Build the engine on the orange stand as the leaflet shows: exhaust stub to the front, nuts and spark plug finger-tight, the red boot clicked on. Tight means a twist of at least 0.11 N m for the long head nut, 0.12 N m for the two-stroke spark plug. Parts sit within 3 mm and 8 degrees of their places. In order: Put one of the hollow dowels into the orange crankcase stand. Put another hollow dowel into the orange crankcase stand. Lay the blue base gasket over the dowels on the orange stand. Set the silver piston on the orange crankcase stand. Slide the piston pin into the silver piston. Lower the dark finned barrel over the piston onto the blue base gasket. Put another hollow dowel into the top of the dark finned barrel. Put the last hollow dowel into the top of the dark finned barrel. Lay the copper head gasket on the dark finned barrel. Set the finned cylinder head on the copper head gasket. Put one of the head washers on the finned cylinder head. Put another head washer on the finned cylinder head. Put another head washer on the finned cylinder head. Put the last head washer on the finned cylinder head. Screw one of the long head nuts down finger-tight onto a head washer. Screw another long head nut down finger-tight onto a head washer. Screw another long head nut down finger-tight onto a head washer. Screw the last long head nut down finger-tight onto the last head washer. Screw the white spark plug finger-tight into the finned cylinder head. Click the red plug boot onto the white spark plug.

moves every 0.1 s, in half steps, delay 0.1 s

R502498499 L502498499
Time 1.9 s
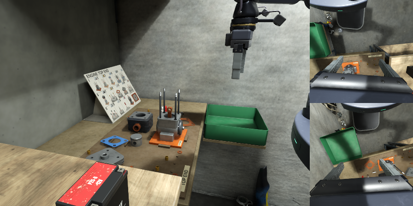C518 R596515481500600500452500412110e674459477 L564527401500600500452500412110e619460346

hold
B501500500
B502501501
B503501502
R502500499 L502500499 B504501502
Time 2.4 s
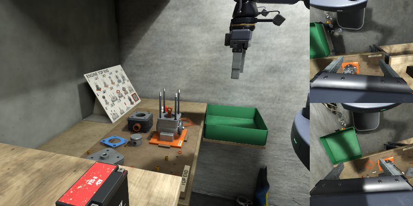C518 R595514481500600500452500412110e673459477 L563527401500600500452500412110e618460346

B505501502
B505501503
B506502503
B507502504
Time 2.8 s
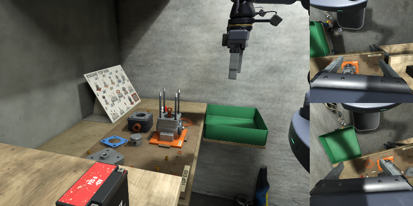C518 R592515481500600500453500412110e671459477 L561527401500600500453500412110e617460346

B508502504
B508502504
B509502504
B509502505
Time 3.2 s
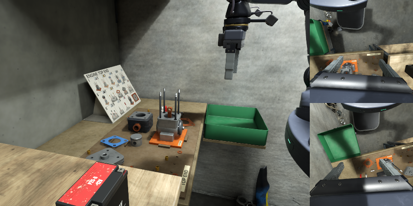C518 R588515481500600500454500411110e667459478 L558527401500600500454500411110e614460346

B509503505
B510503505
B511503505
B510503506
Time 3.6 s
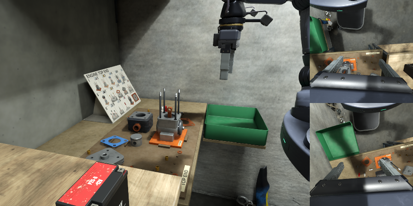C518 R582515480500600500456500410110e660459479 L553527400500600500456500410110e610460346

B510503506
B510503505
B510502505
B510502505
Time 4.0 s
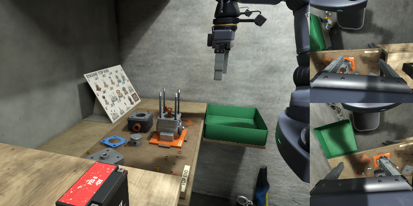C518 R577515480500600500457500410110e656459480 L549527399500600500457500410110e607460346

B510503505
B510503505
B509502505
B509502505
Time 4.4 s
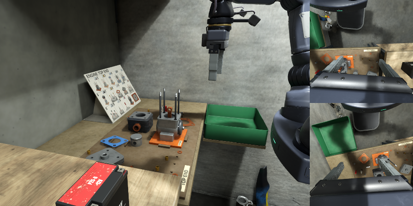C518 R571515479500600500459500409110e649459481 L545528398500600500458500409110e603460346

B508502504
B507502504
B507502503
B506502503
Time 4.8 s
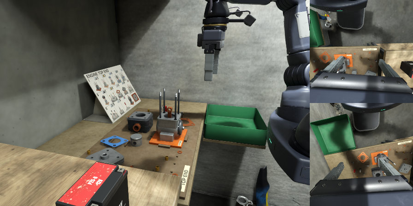C518 R567515479500600500460500409110e646459481 L542527397500600500459500409110e601460346

B505502503
B504501502
B504501502
hold
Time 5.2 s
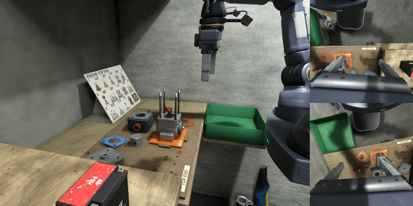C518 R564515478500600500460500408110e642459481 L540527396500600500460500408110e599460346

B502500501
hold
hold
hold
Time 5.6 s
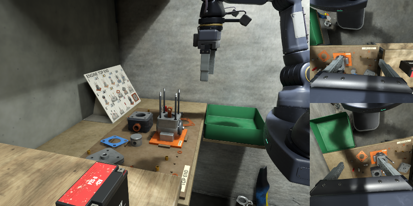C518 R563515478500600500460500408110e642459482 L539527397500600500460500408110e598460346

hold
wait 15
B502503504
B507513515
B514524527
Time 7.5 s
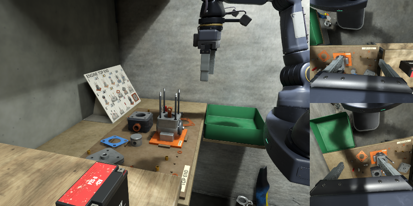C518 R562514477500600500461500408110e638459480 L539527395500600500461500408110e598460344

B517529533
B515525529
B508513515
B510503504
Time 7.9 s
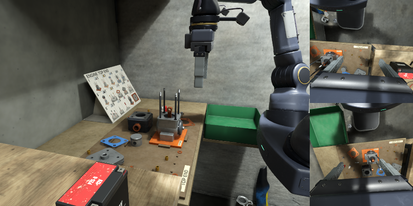C518 R546515462501600500469500405110e625459473 L529528378501600500469500405110e594460334

B522500500
B537500499
B547501499
B547502500
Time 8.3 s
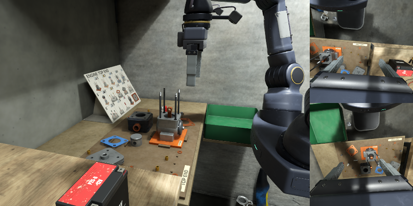C518 R539514464500600500469500405110e615459475 L523527380500600500469500405110e585460336

B540502500
B527501500
B513500500
hold
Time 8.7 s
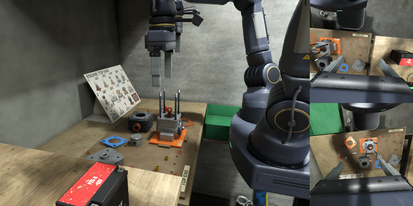C518 R521515469500600500469500405110e599459479 L504528385500600500469500405110e569460340

hold
hold
hold
hold
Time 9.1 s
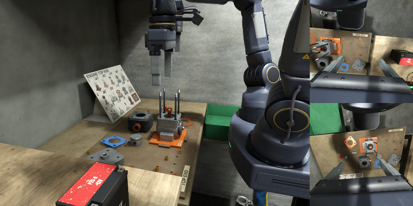C518 R521514469500600500469500405110e598459480 L505527385500600500469500405110e568460340

hold
R504498500 L503500501
R506500510 L504504511
R512504525 L506514526499500498497
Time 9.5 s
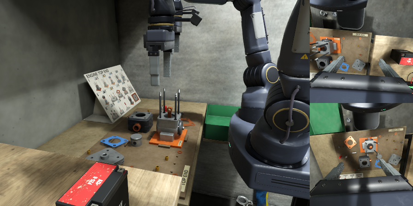C518 R521515469500600500469500405110e599459480 L504528385500600500469500405110e568460341

R523516547 L509536539497500493500
R532530565 L514560550495500487466
R535544572 L515578552494500481500
R537558576 L515592548492500475460
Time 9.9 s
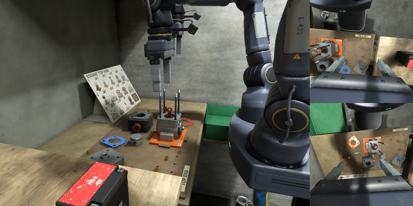C518 R525518478500600500469500405110e603459483 L506535393506600498469500405093e561460345

R534568575 L515600542492498475467
R533572571 L514602535492498475464
R532572565 L512600530492500475500
R531572561 L512602523492500475500
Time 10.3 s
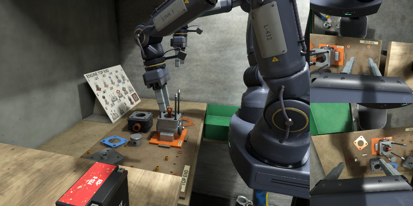C518 R532535496500600500469500405110e609460487 L509559403527596491470500405029e540467362

R527564550 L509604518495500476500
R521554541 L510602513495500476500
R515536526 L507590506496500484500
R510522515 L505576502497498493500
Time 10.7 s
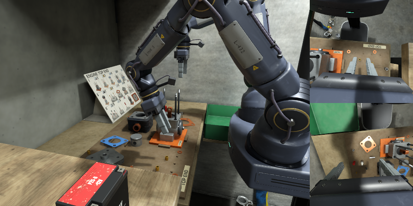C518 R537548507500600500469500405110e607460488 L510582407544589486470500405028e524480373

R507508506 L503550501
L502530499500500500500
L501512497
L501504497
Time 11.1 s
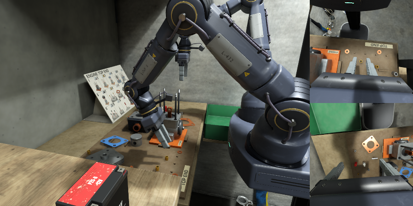C518 R538550509500600500469500405110e607460488 L511592408546588486470500405028e521484375

hold
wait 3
L502498499
R503498497 L502496499
hold
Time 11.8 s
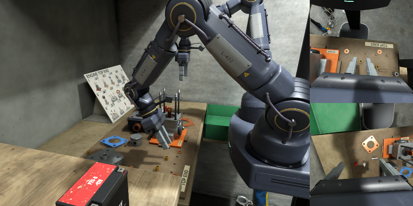C518 R538550508500600500469500405110e607460488 L511592408545588486470500405028e521484375

hold
hold
L504510499
L506520498
L505534496
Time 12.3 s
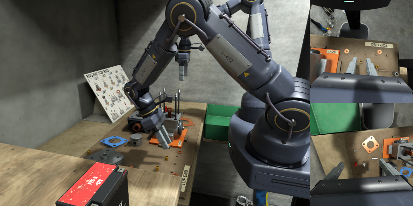C518 R538550508500600500469500405110e607460488 L511593408545588486470500405028e520485375

L503542497
L502542499
L502532499
L502522499
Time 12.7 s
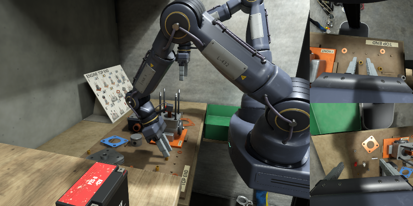C518 R538550508500600500469500405110e607460488 L511601407546588485470500405028e517489377

L502512499
hold
hold
L501500497500500500472
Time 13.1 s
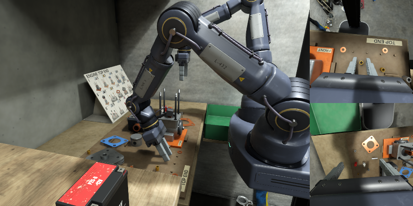C518 R538550508500600500469500405110e608460488 L511604407546588486470500405028e516491378

hold
hold
L500498500
hold
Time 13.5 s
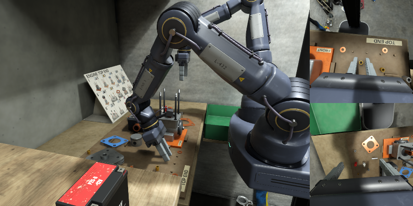C518 R538550508500600500469500405110e608460488 L511605407546588485470500405017e516491378

L502498499
hold
hold
hold
L502486499
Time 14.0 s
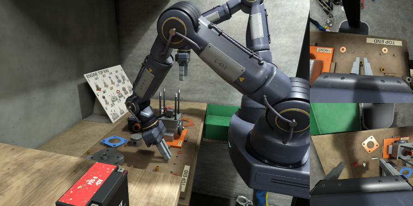C518 R538550508500600500469500405110e607460488 L511604407546588485470500405011e516491378

L502468499500498500500
L504442505500486500500
L506420510500470500500
L510404524502448499500
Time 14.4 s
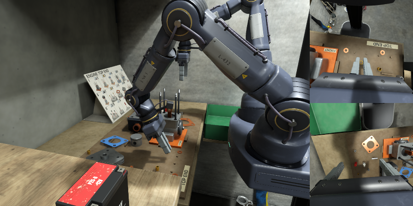C518 R538550508500600500469500405110e608460488 L512596408546588489477500403011e518487376

L512398536502428499500
L513396544500418500500
L516398552499416498500
L519404557501418497500
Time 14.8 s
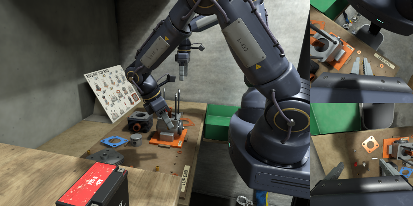C518 R538550508500600500469500405110e607460488 L514571418544588518537500407011e534471366

L517406564502416499500
L519410568500418500500
L519414568500420500500
R502498499 L519426563502432499500
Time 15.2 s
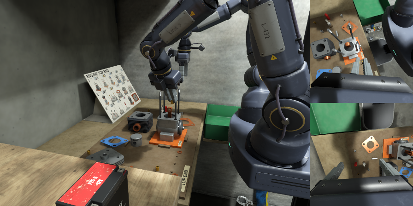C518 R538550508500600500469500405110e607460488 L517554431529588538580500440011e547464361

L519440559502446499500
L514466546500468500500
L510490530500488500500
L506508515
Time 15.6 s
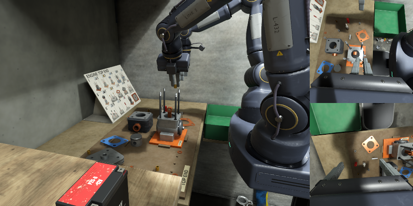C518 R538550508500600500469500405110e607460488 L521544442515588545595500469011e557460360

L503518503
L503514497
hold
hold
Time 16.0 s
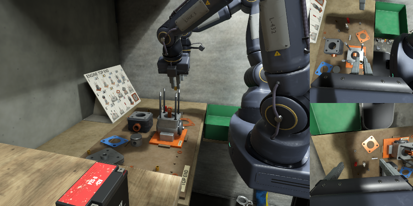C518 R538550508500600500469500405110e607460488 L521546444515588546595500470011e556460361

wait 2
L502504499
L504512500
L504514499
L502514499
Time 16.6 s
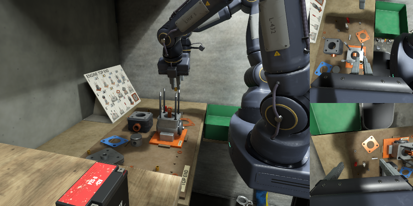C518 R538550508500600500469500405110e607460488 L522548444515588546595500470011e555460362

L502510499
L504506499
hold
L501500497
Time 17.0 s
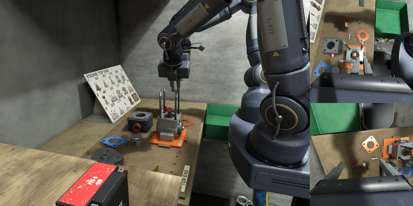C518 R538550508500600500469500405110e607460488 L522550444515588546595500470011e555460363

hold
hold
L502510499
L502524499
L502538499
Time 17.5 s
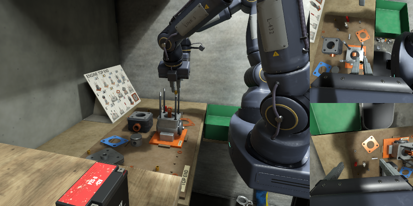C518 R538550508500600500469500405110e607460488 L521551444515588546595500470011e554460363

L501544497
L501548497
L501548497
L502546499
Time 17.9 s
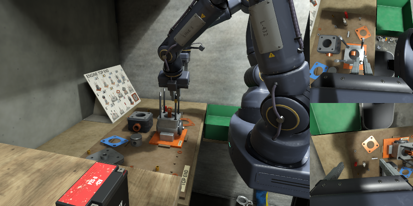C518 R538550508500600500469500405110e607460488 L521561444515588546595500470011e550462366

L501546497
L502544499
L502540499
L501534497
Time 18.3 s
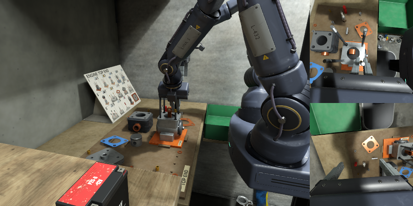C518 R538550508500600500469500405110e607460488 L521571444515588546595500470011e544465370

L501530497
L502524499
L502518499
L501512497
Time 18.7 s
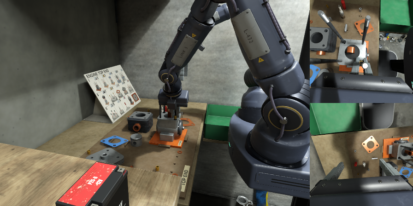C518 R538550508500600500469500405110e607460488 L521578444515588546595500470011e540468373

L501506497
L502502499
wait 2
L502502499500500500510
hold
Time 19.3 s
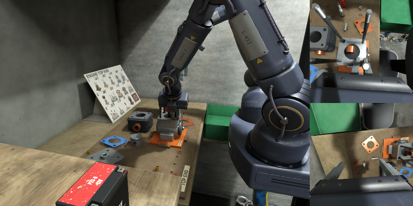C518 R538550508500600500469500405110e607460488 L521580444515588546595500470011e539468373

hold
hold
hold
hold
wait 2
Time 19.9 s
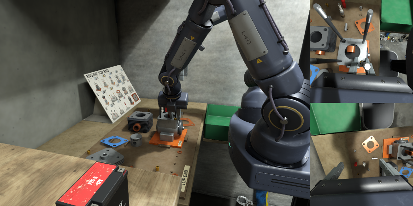C518 R538550508500600500469500405110e607460488 L521580444514588546595500470021e539469373

R491498504 L503490492
R478500511500496500500 L500478485
R459504521498488494500 L495456476
R439510531498478490476 L491438467
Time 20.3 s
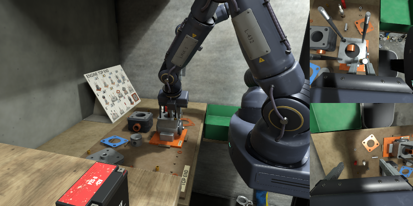C518 R535550510501600500472500404110e605461488 L521576442515588546595500470021e540467371

R427518538498464484500 L487430456496506501500
R425526543498454479460 L485428446491514504500
R422534547499450477460 L479434433481528507500
R425540545502452478460 L474446420473542513500
